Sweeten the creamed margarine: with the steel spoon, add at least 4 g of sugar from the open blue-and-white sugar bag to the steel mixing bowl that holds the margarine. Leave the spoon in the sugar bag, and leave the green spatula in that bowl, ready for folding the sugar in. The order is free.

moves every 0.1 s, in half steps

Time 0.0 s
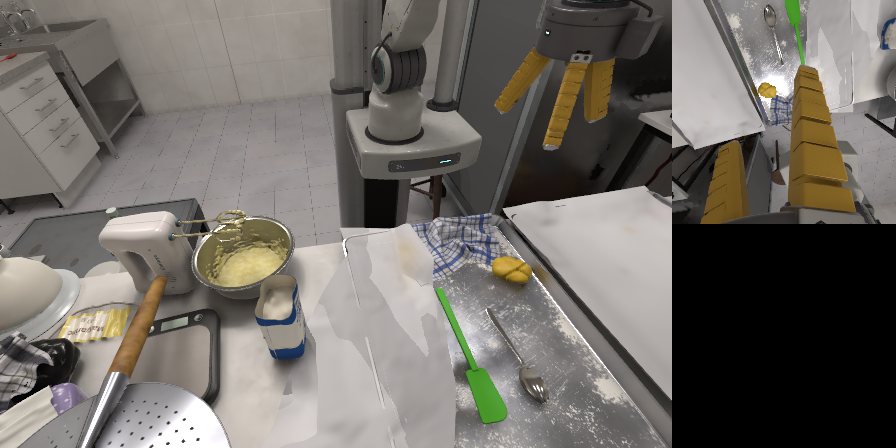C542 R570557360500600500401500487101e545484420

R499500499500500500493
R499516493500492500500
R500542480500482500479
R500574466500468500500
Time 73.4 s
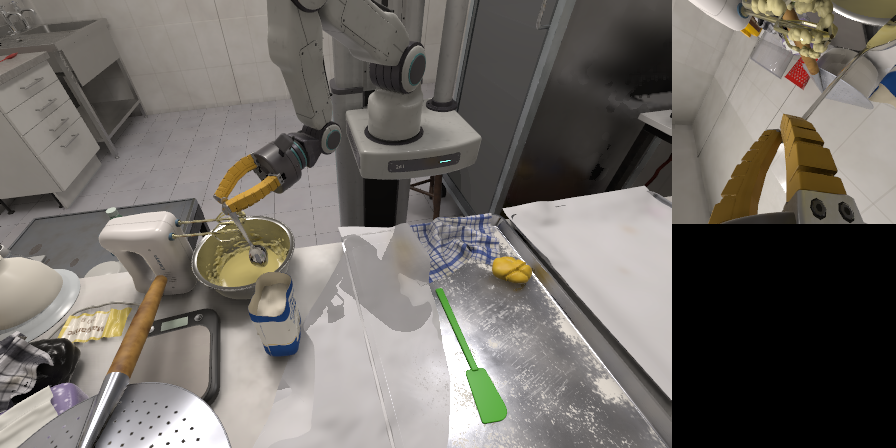C542 R447586362432512428554575462005e485512402

hold
hold
R501500499
hold
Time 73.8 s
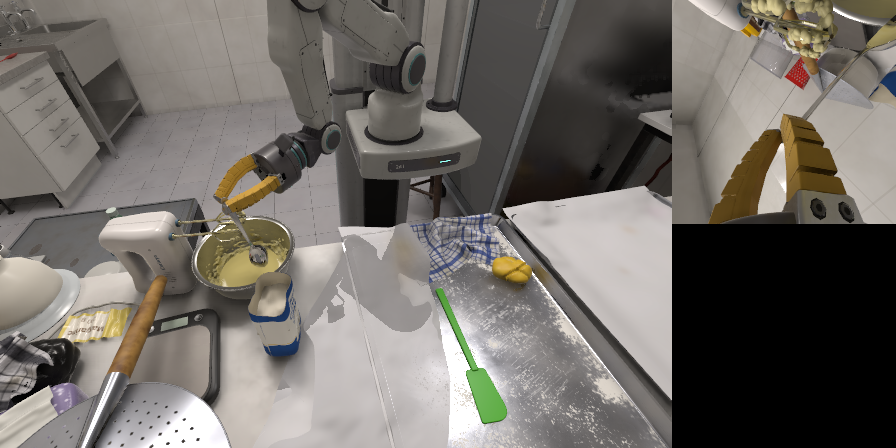C542 R447586362432512428554575462005e485512402

hold
R501500499500500500500
hold
hold
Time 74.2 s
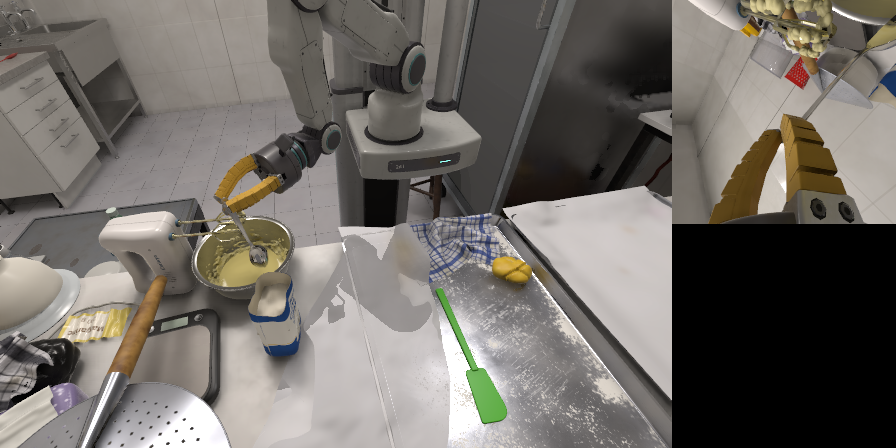C542 R447586362432512428554575462005e485512402

hold
hold
hold
R508490492504496504500
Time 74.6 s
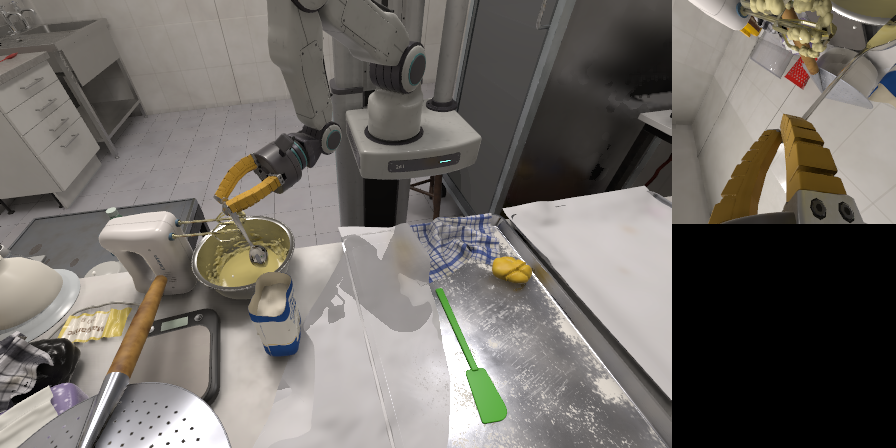C542 R447586362432512428554575462005e485512402

R518480479510492510500
R530470467517488514500
R537466460521484518500
R544466456523482520500
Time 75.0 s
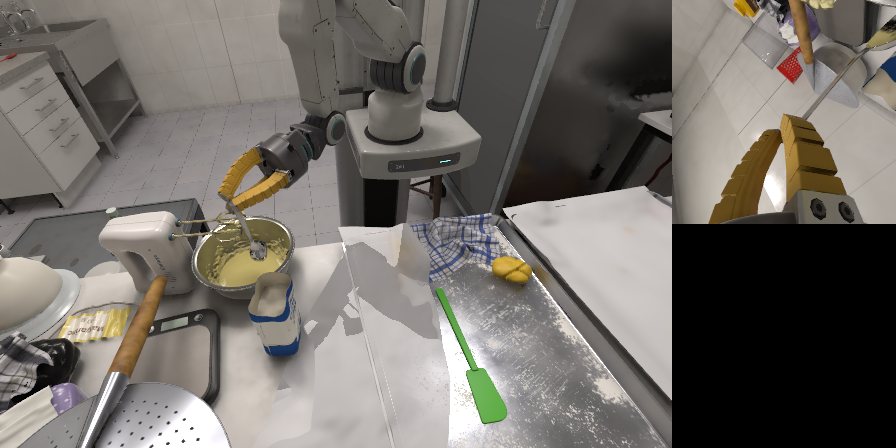C542 R453579355438514423547585478005e492505403

R545468455520482520500
R547472456518482521500
R549476456517480523500
R551478455517480523500
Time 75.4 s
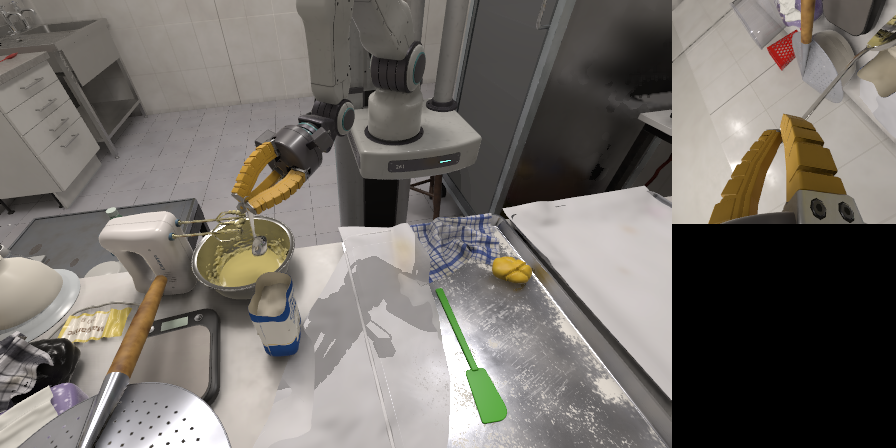C542 R462574347445516418537593494005e500499405

R552482456517480523500
R554484452516480524500
R554488446514480523500
R547494433509482514500
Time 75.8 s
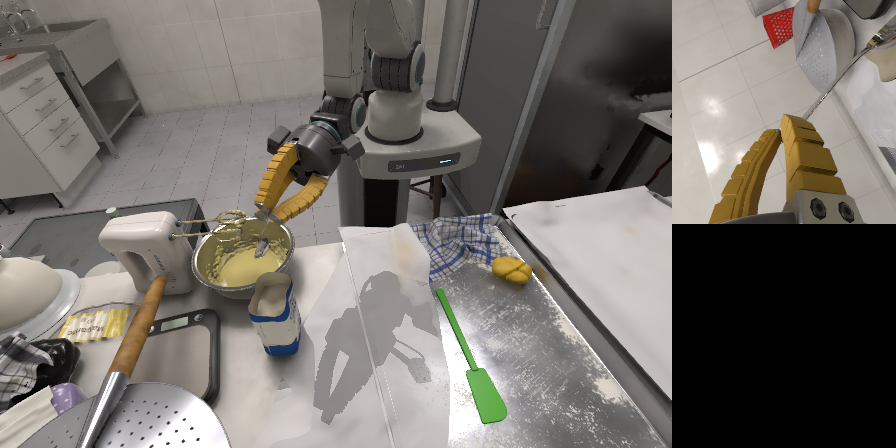C542 R472571337455517412520598509005e507496404

R535502425503486506500
R515516434499492496500
R500528452494498489500
R486544477490504484500
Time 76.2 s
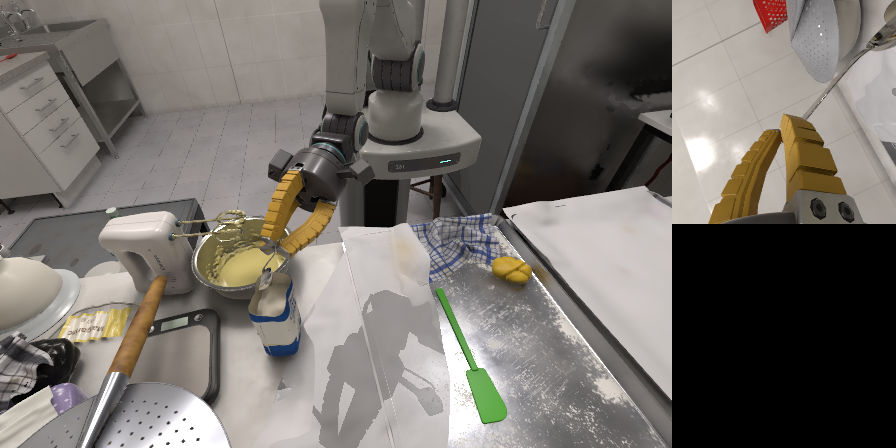C542 R476575322461517410522597509005e509501398

R477556494490506484500
R482562501494506489500
R489564500
R493564499
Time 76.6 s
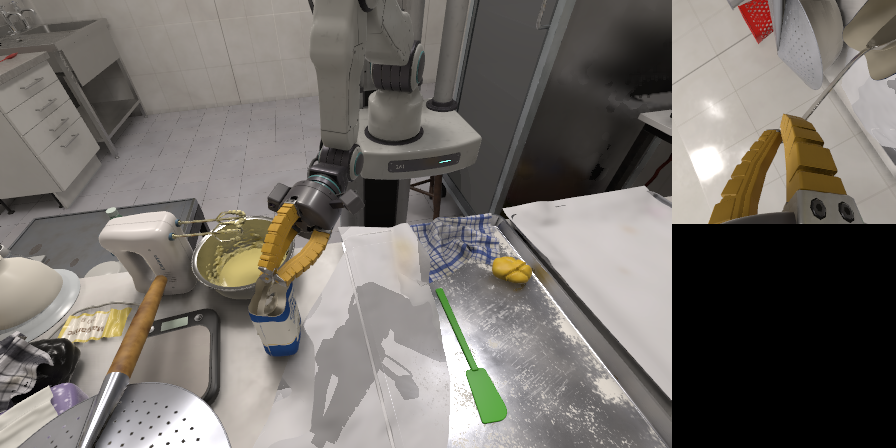C542 R473587322459516410528596505005e504512390

R496562499503500500500
R499554499
R500544500501500501500
R501536501503500503500
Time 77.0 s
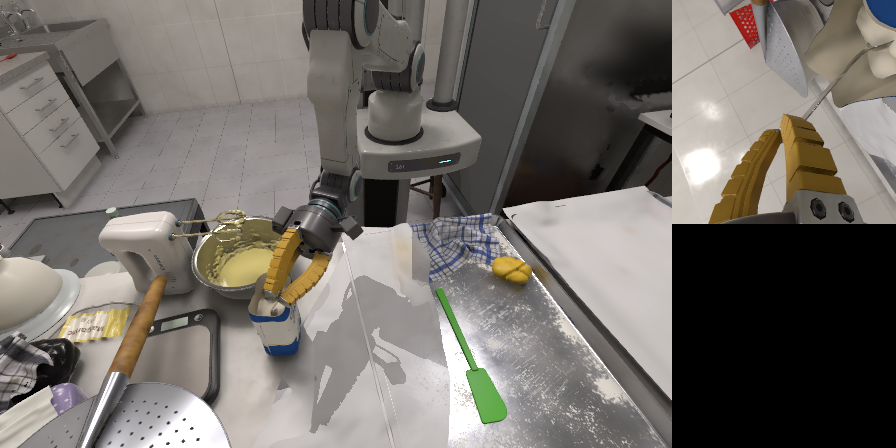C542 R472599322459517410528596506005e501522384

R503530503503498506500
R503522500
R503516500
R503510500501500501500
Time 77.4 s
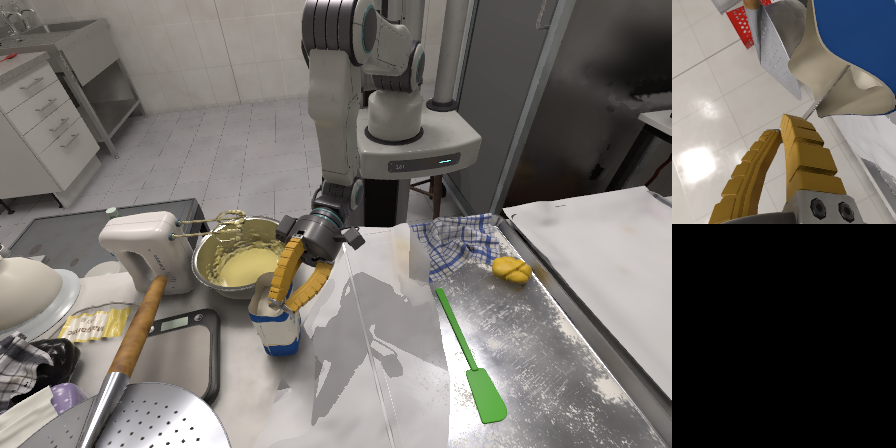C542 R473603322459517410525596507005e500527382

R503508500501500501516
hold
hold
hold
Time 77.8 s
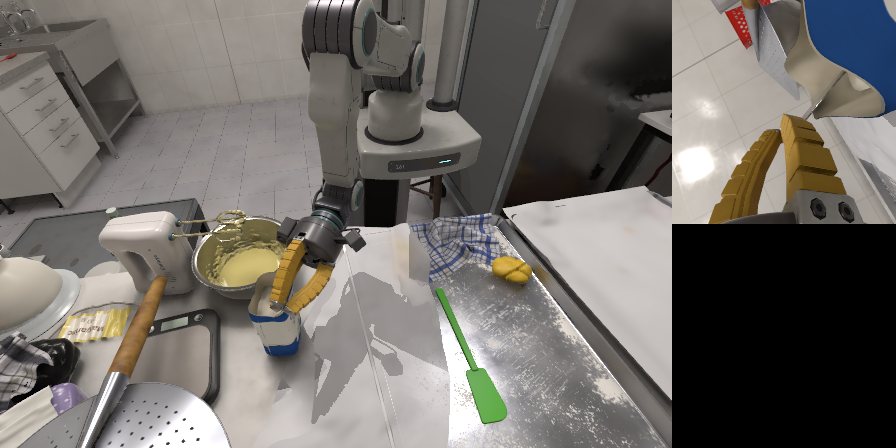C542 R473605322459517410525597508010e500528381

hold
hold
hold
hold
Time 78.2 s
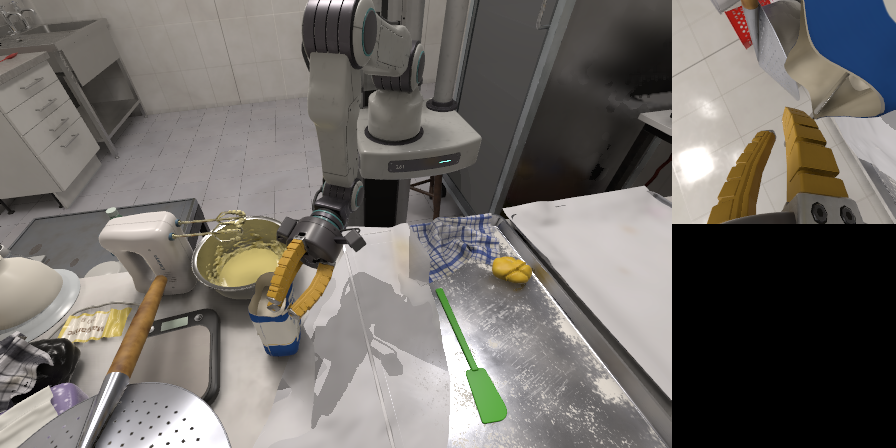C542 R473605322459518410525597508024e500528382

hold
hold
hold
hold
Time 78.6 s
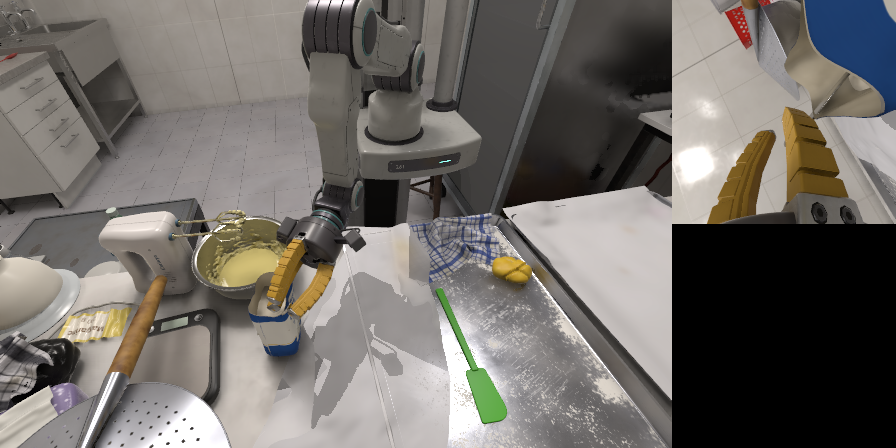C542 R473604322459518410525597508024e500528382

hold
hold
hold
hold
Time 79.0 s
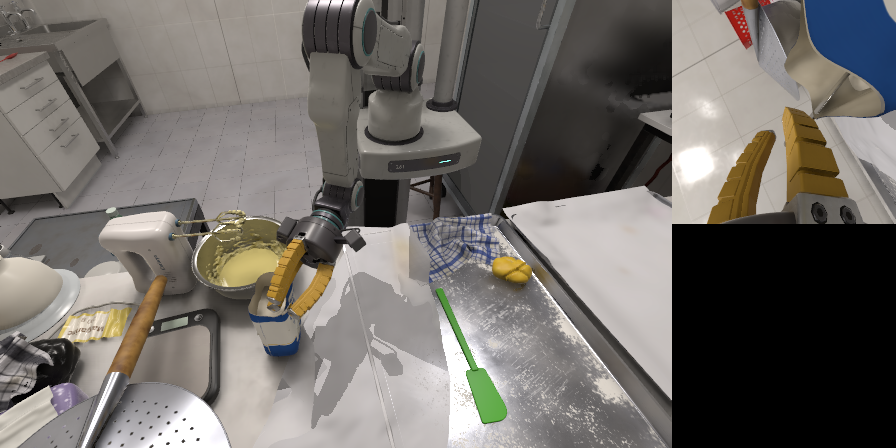C542 R473604322459518410525597508024e500528382

hold
hold
hold
hold
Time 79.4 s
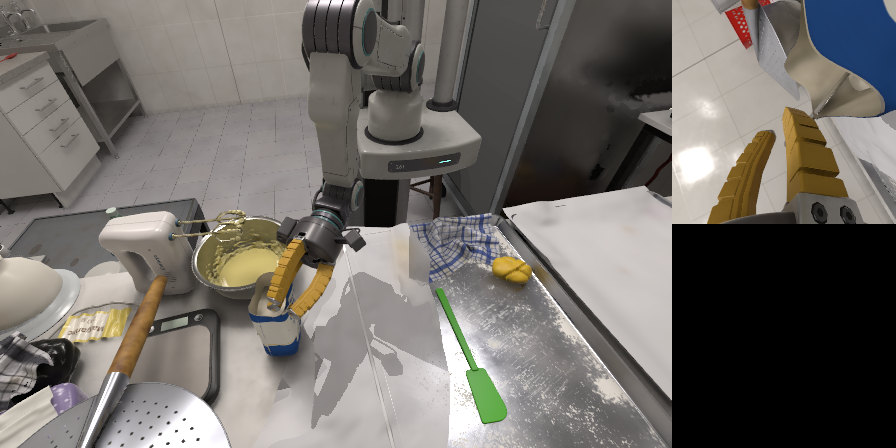C542 R473605322459518410525597508024e500528382

hold
hold
hold
hold
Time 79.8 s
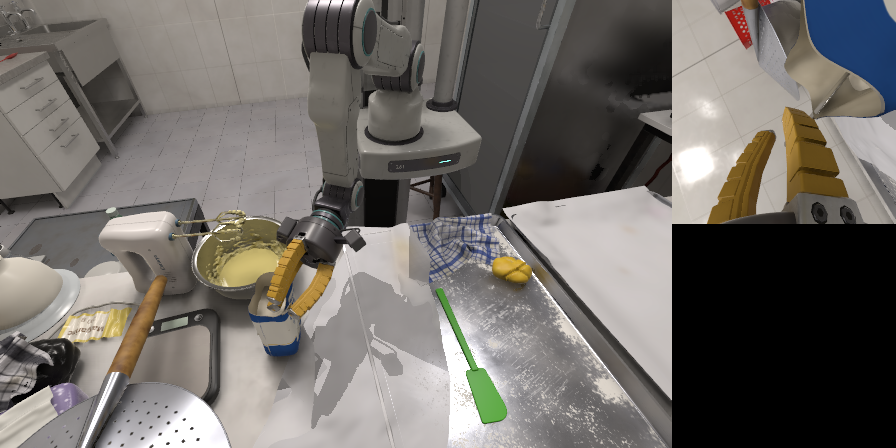C542 R473605322459518410525597508024e500528382

hold
hold
hold
hold
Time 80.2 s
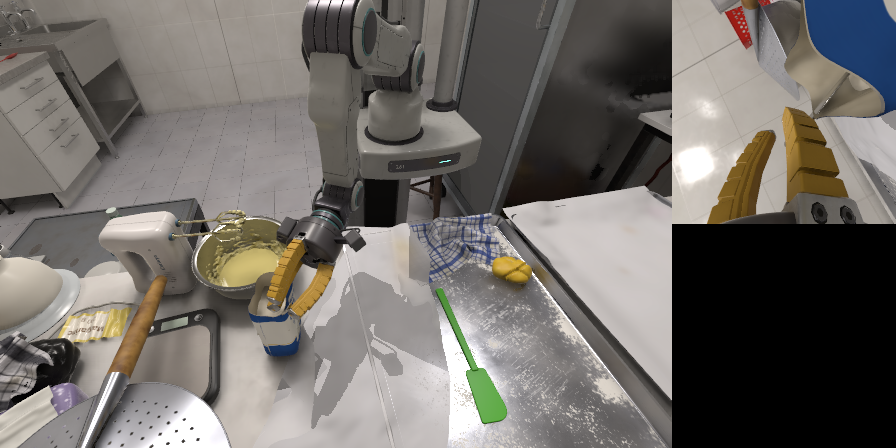C542 R473604322459518410525597508024e500528382

hold
hold
hold
hold
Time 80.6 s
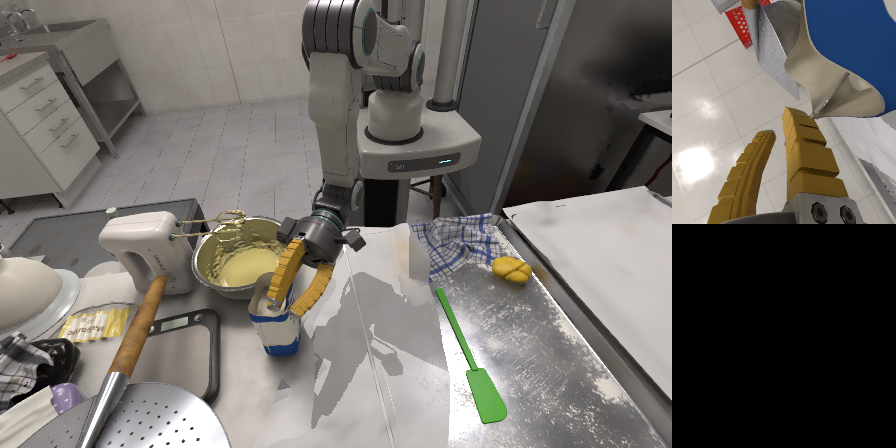C542 R473604322459518410525597508024e500528382

hold
hold
hold
hold
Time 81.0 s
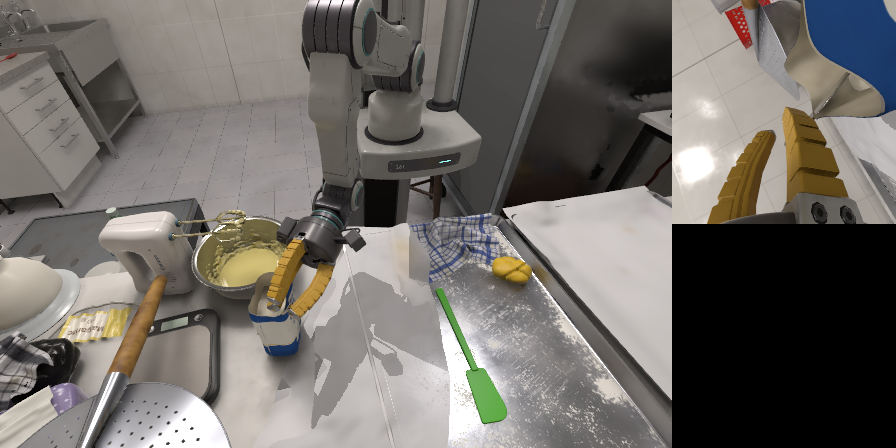C542 R473604322459518410525597508024e500528382

hold
hold
hold
hold
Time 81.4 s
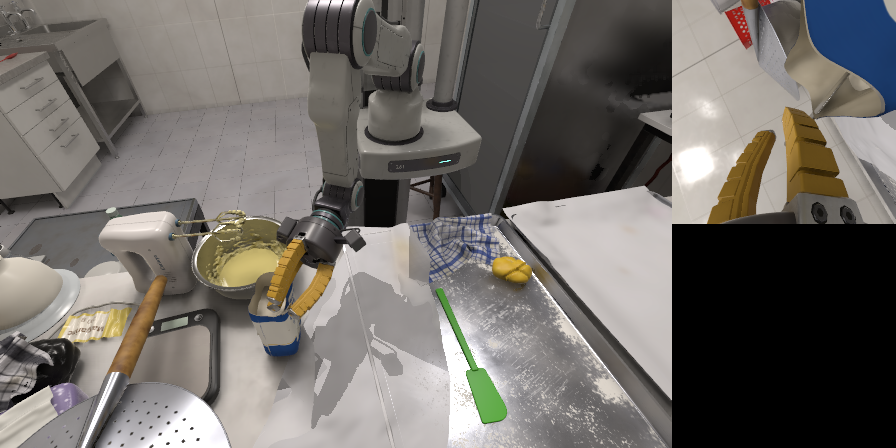C542 R473605322459518410525597508024e500528382

hold
hold
hold
hold
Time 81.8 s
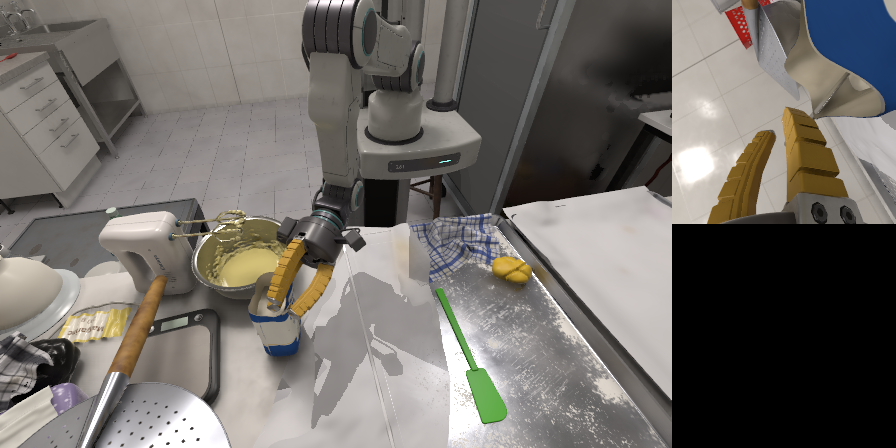C542 R473604322459518410525597508024e500528382

hold
hold
hold
hold
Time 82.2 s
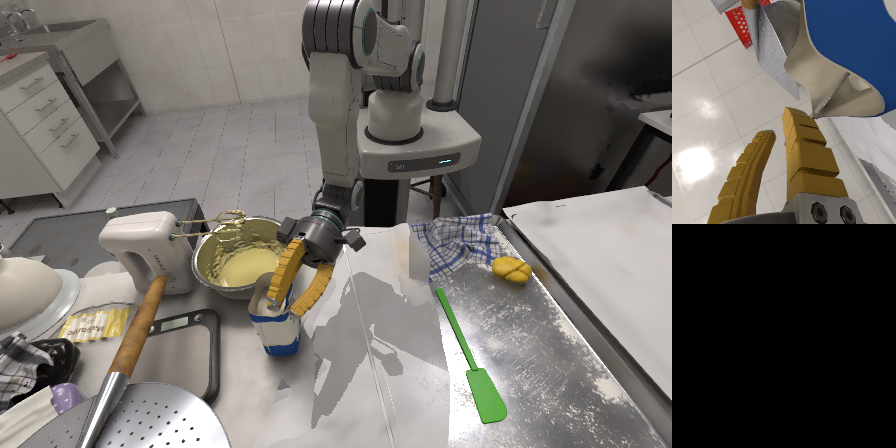C542 R473604322459518410525597508024e500528382

hold
hold
hold
hold
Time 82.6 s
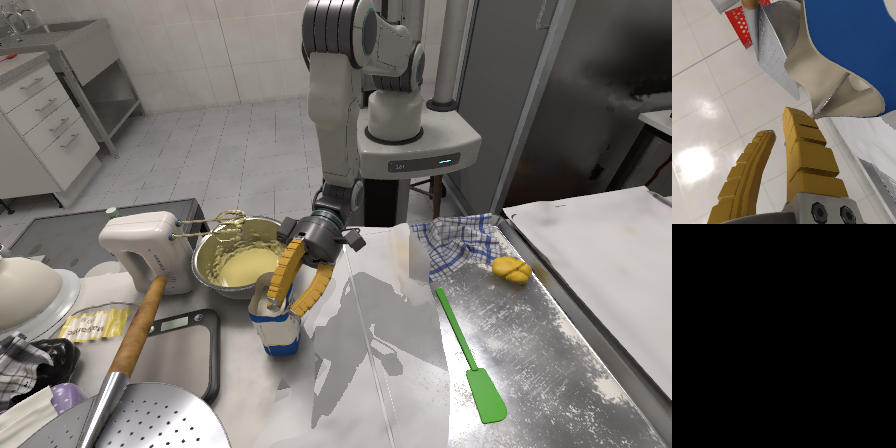C542 R473605322459518410525597508024e500528382

hold
hold
hold
hold
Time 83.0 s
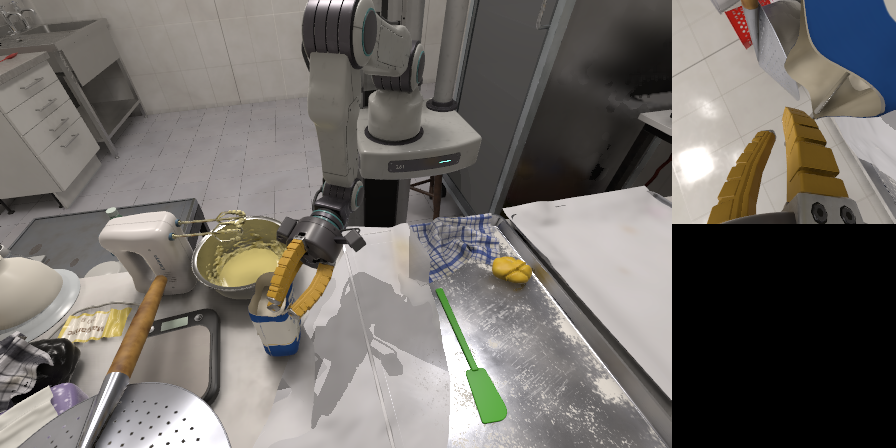C542 R473604322459518410525597508024e500528382

hold
hold
hold
hold
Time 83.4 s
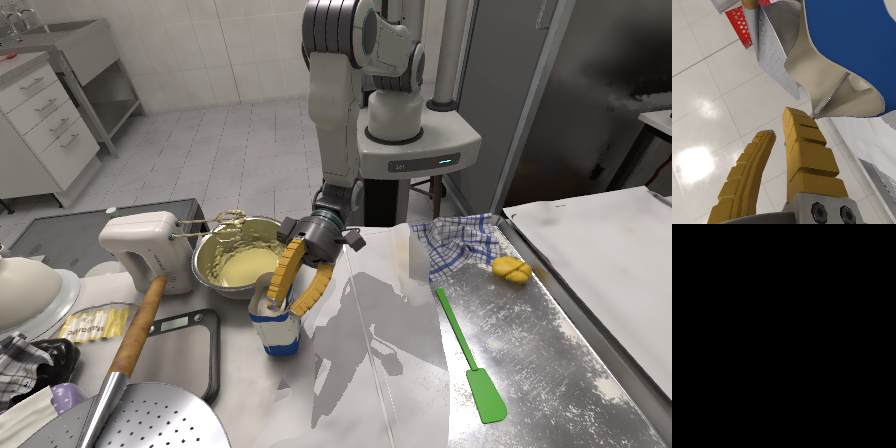C542 R473604322459518410525597508024e500528382

hold
hold
hold
hold
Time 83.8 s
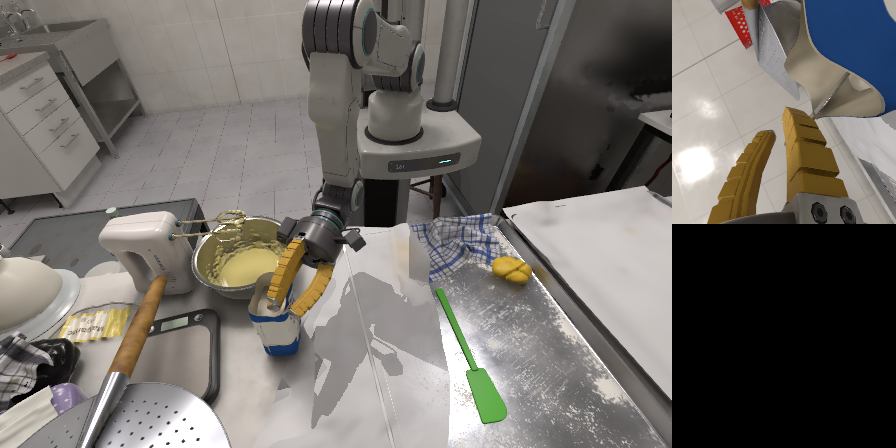C542 R473604322459518410525597508024e500528382

hold
hold
hold
hold
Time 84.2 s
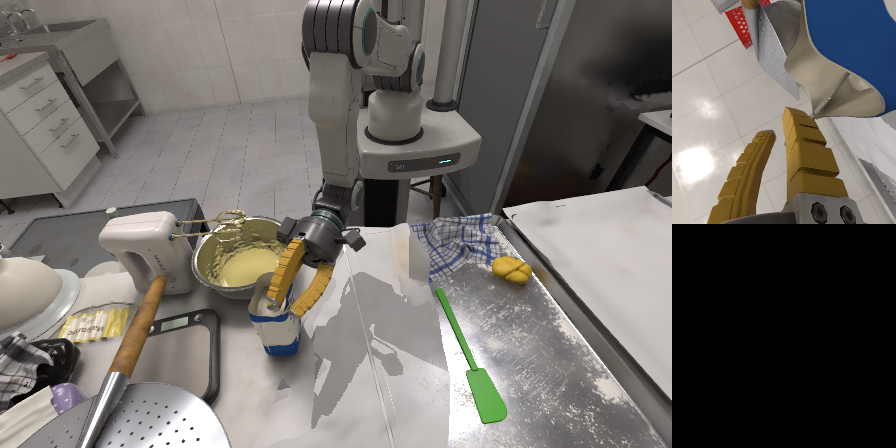C542 R473604322459518410525597508024e500528382

hold
hold
hold
hold
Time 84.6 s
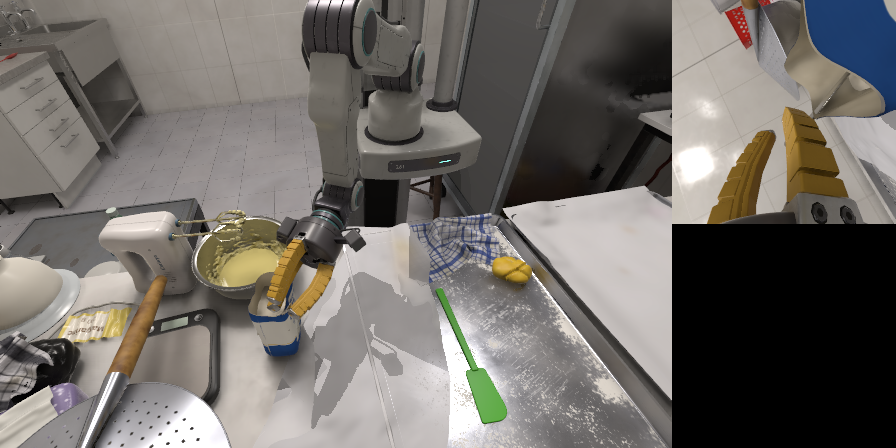C542 R473604322459518410525597508024e500528382

hold
hold
hold
hold
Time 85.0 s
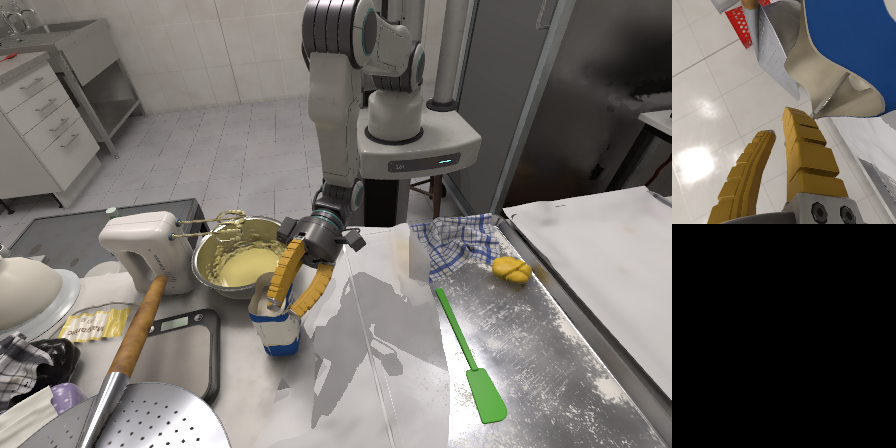C542 R473604322459518410525597508024e500528382

hold
hold
hold
hold
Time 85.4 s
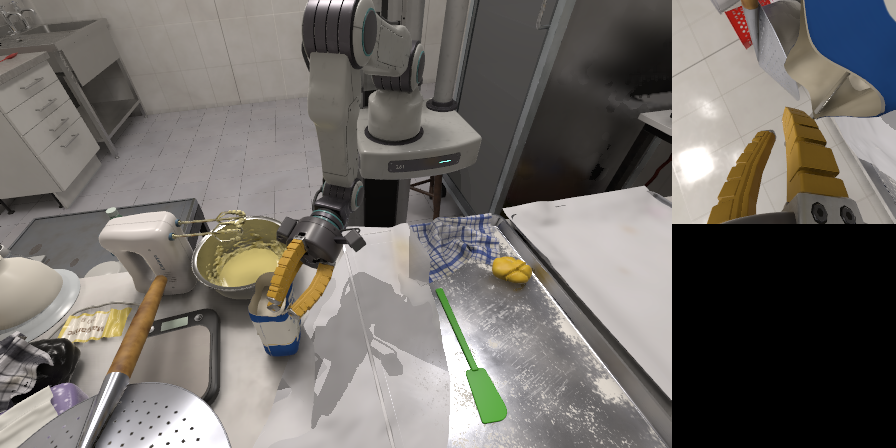C542 R473604322459518410525597508024e500528382

hold
hold
hold
hold
